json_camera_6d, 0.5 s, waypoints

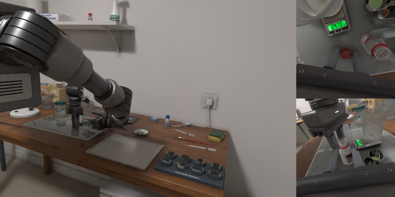R -351 136 1146, -92 6 39, 38 -19 91, 29. L -419 155 1154, -6 97 22, 67 21 -71, 34. Base. Camera 1209, 6 -97 -22
{"right": {"position": [-0.351, 0.136, 1.146], "rotation": [-0.131, -0.981, -0.146, 0.376, -0.186, 0.908], "gripper": 0.029}, "left": {"position": [-0.419, 0.155, 1.154], "rotation": [0.740, -0.106, 0.665, 0.670, 0.207, -0.713], "gripper": 0.034}, "base": [0.000, 0.000, 0.000]}

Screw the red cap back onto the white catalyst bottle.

{"right": {"position": [-0.351, 0.137, 1.146], "rotation": [-0.133, -0.981, -0.145, 0.377, -0.185, 0.908], "gripper": 0.023}, "left": {"position": [-0.419, 0.155, 1.155], "rotation": [0.740, -0.106, 0.664, 0.670, 0.207, -0.713], "gripper": 0.028}, "base": [0.000, 0.000, 0.000]}
